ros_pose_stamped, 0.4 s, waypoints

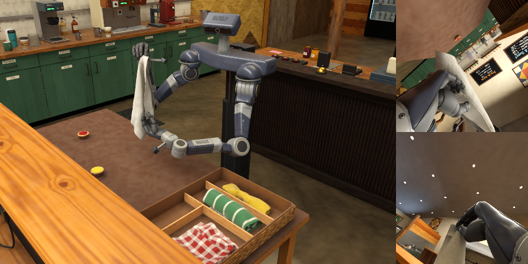R 487 -87 551, 64 76 -10, 6 8 99, 0, tips 14 47 121, 22 52 125, 3 54 125, -13 48 122, -28 50 109. L 535 -33 282, 0 -60 80, 0 80 60, 31, tips 15 -24 124, 21 -70 126, 4 -70 126, -13 -71 122, -27 -73 110. Base. Camera 1449 1241 964, -63 -64 -44, -71 70 0
right_pose: {position: {x: 0.4874, y: -0.0866, z: 0.5513}, orientation: {x: 0.255, y: 0.697, z: 0.629, w: 0.231}}
right_gripper: {position: 0.0000}
right_thumb: {thumb_x: 0.0145, thumb_y: 0.0472, thumb_z: 0.1213}
right_index: {index_x: 0.0220, index_y: 0.0522, index_z: 0.1249}
right_middle: {middle_x: 0.0031, middle_y: 0.0545, middle_z: 0.1251}
right_ring: {ring_x: -0.0126, ring_y: 0.0484, ring_z: 0.1215}
right_little: {little_x: -0.0278, little_y: 0.0500, little_z: 0.1093}
left_pose: {position: {x: 0.5349, y: -0.0328, z: 0.2821}, orientation: {x: 0.318, y: 0.001, z: -0.001, w: 0.948}}
left_gripper: {position: 0.0308}
left_thumb: {thumb_x: 0.0149, thumb_y: -0.0242, thumb_z: 0.1242}
left_index: {index_x: 0.0206, index_y: -0.0702, index_z: 0.1256}
left_middle: {middle_x: 0.0037, middle_y: -0.0698, middle_z: 0.1256}
left_ring: {ring_x: -0.0126, ring_y: -0.0706, ring_z: 0.1218}
left_little: {little_x: -0.0270, little_y: -0.0726, little_z: 0.1096}
base: {forward: 0.0000, left: 0.0000, turn_left: 0.000}

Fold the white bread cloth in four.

right_pose: {position: {x: 0.4872, y: -0.0860, z: 0.5508}, orientation: {x: 0.256, y: 0.699, z: 0.627, w: 0.230}}
right_thumb: {thumb_x: 0.0178, thumb_y: 0.0645, thumb_z: 0.1123}
right_index: {index_x: 0.0195, index_y: 0.0394, index_z: 0.1189}
right_middle: {middle_x: 0.0043, middle_y: 0.0457, middle_z: 0.1210}
right_ring: {ring_x: -0.0126, ring_y: 0.0493, ring_z: 0.1215}
right_little: {little_x: -0.0276, little_y: 0.0509, little_z: 0.1093}
left_pose: {position: {x: 0.5325, y: -0.0262, z: 0.2814}, orientation: {x: 0.318, y: 0.001, z: -0.001, w: 0.948}}
left_thumb: {thumb_x: 0.0147, thumb_y: -0.0239, thumb_z: 0.1242}
left_middle: {middle_x: 0.0037, middle_y: -0.0697, middle_z: 0.1257}
left_ring: {ring_x: -0.0126, ring_y: -0.0706, ring_z: 0.1217}
left_little: {little_x: -0.0271, little_y: -0.0727, little_z: 0.1096}
base: {forward: 0.0000, left: -0.0003, turn_left: 0.000}
